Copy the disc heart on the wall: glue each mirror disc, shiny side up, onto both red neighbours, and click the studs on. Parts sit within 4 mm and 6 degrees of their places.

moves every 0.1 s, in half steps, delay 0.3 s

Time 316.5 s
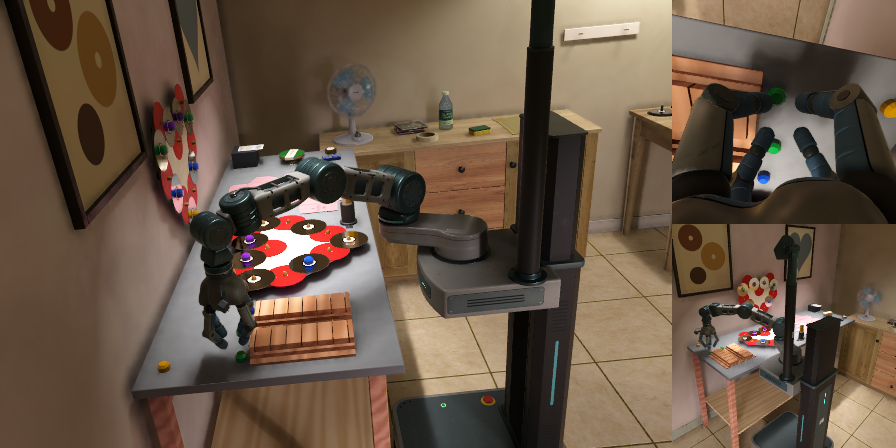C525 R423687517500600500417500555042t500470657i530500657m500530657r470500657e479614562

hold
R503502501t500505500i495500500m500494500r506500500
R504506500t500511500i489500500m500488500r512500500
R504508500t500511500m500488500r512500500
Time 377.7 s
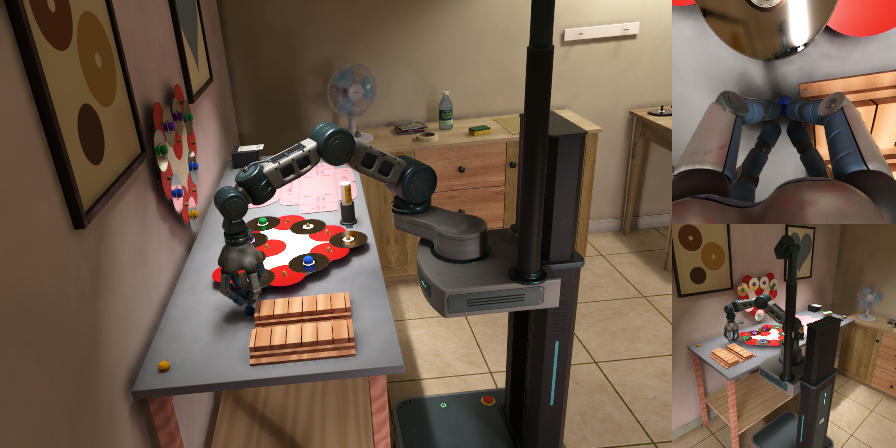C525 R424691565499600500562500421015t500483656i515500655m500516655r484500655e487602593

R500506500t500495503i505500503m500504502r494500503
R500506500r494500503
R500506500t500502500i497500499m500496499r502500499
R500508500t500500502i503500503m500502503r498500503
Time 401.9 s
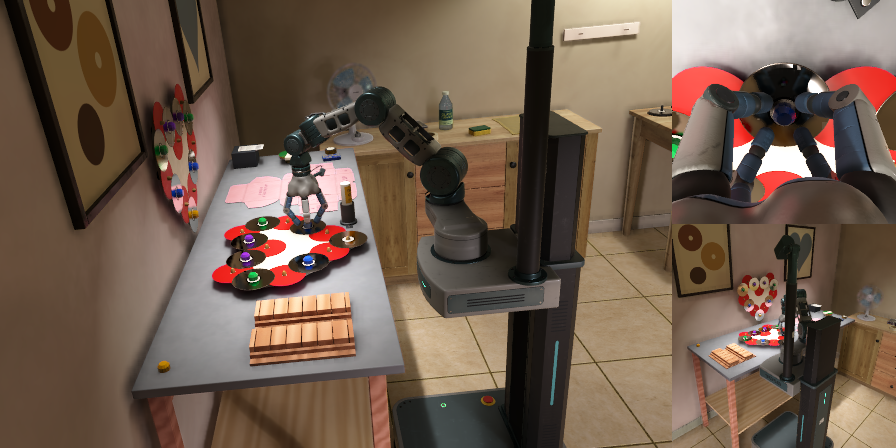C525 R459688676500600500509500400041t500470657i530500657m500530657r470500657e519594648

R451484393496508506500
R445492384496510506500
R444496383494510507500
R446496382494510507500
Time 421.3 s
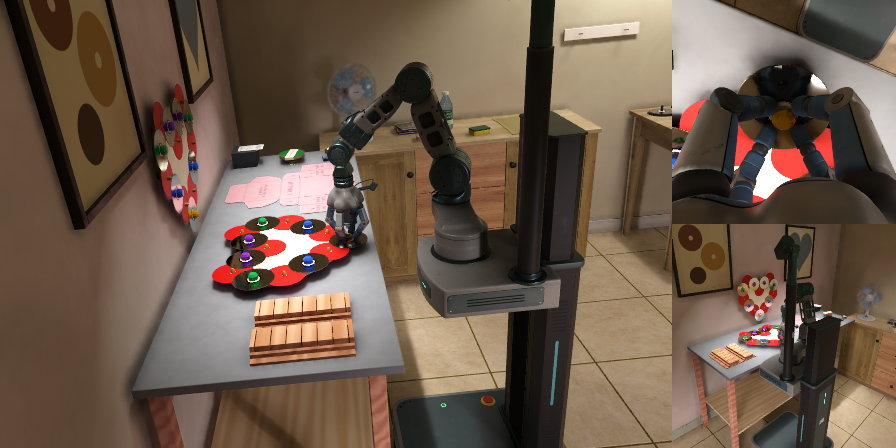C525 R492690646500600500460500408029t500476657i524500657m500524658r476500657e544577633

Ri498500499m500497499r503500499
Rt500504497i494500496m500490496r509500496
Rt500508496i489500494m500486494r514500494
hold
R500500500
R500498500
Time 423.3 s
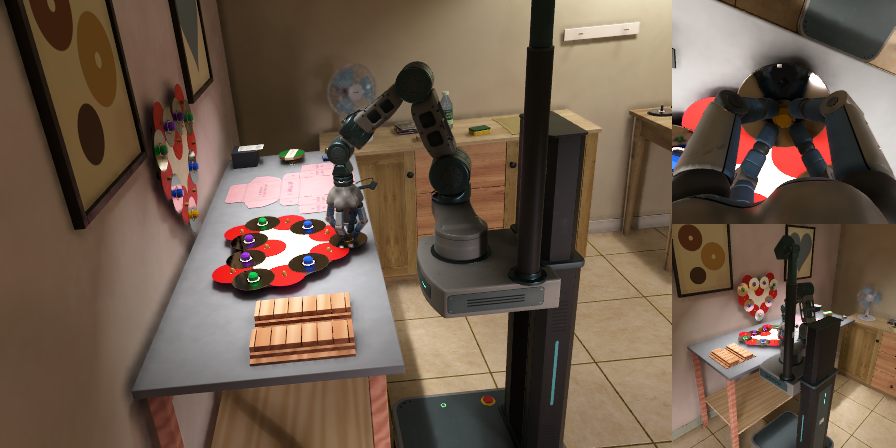C525 R492689646500600500460500408025t500479657i521500657m500523658r477500658e545577632

hold
hold
R500492500
R500478500
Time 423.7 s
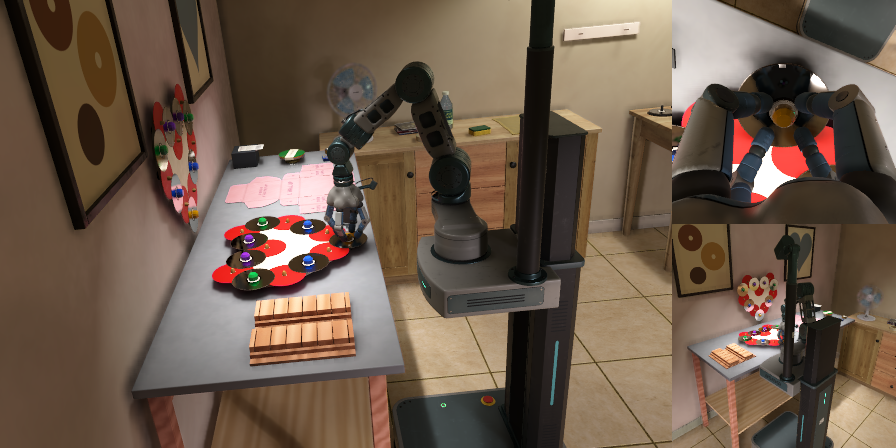C525 R492689646500600500460500408042t500470657i530500658m500531658r470500658e545577632

R503456496
R508434494
R520420486
R535414477
R544416470
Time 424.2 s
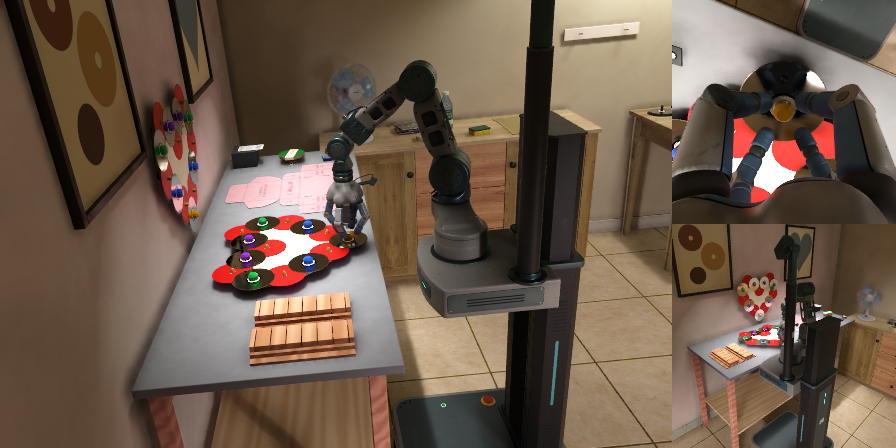C525 R492684646500600500460500408042t500470657i530500658m500531658r469500658e548575632

R544424472
R535440477
R525460484
R515478490
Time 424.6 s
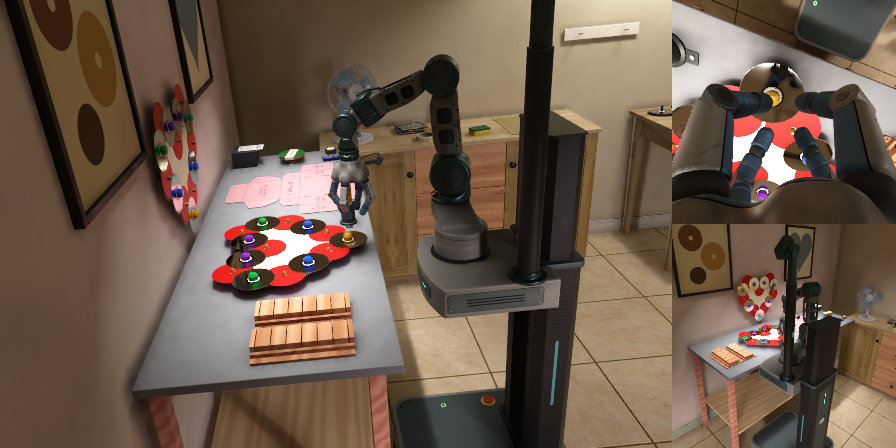C525 R498666641499600500460500408042t500470657i530500658m500531658r469500658e564573627

R507490497
hold
hold
hold
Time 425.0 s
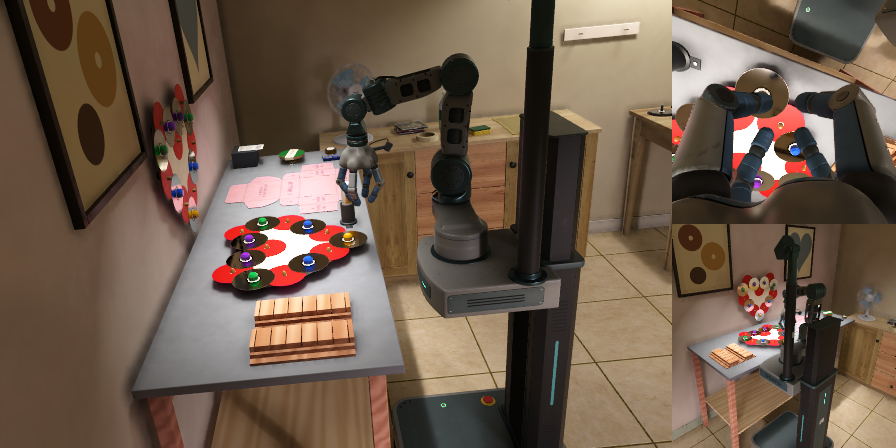C525 R504657638500600500460500408042t500470657i530500658m500531658r469500658e573573626

hold
hold
hold
hold
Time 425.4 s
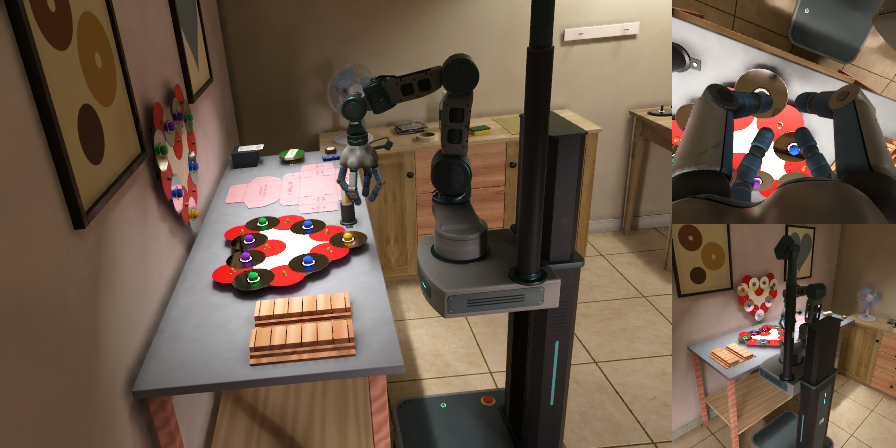C525 R504656638500600500460500408042t500470657i530500658m500531658r469500658e573573626

hold
hold
hold
hold
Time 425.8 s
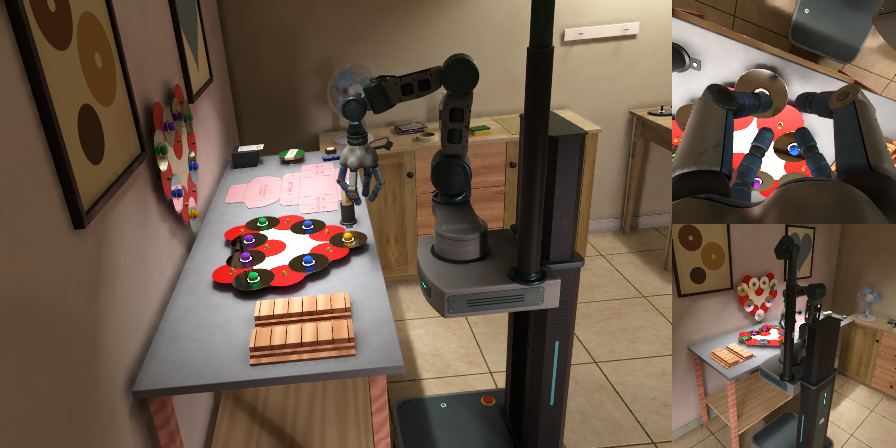C525 R504656638500600500460500408042t500470657i530500658m500531658r469500658e573573626

done
